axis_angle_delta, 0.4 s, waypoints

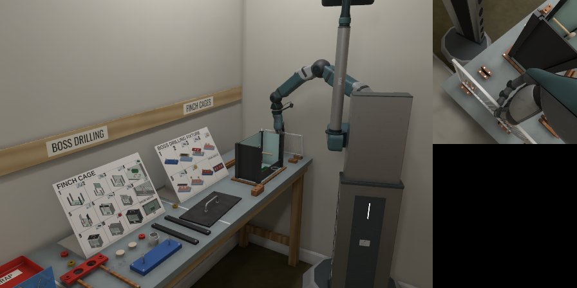R 405 450 159, 52 -26 -81, -81 17 -57, 0, tips 14 31 124, 22 46 118, 4 46 116. Base. Camera -1756 293 798, 92 25 -31, 26 -97 -2

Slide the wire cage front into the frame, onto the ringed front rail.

position: -2.7 0.6 8.2; rotation: -0.11 0.11 0.99 3.9; gripper: 0.0; thumb: 0.3 2.3 -0.8; index: -0.1 -0.3 -0.1; middle: 0.2 -0.5 -0.3
base: 0.0 0.0 0.0
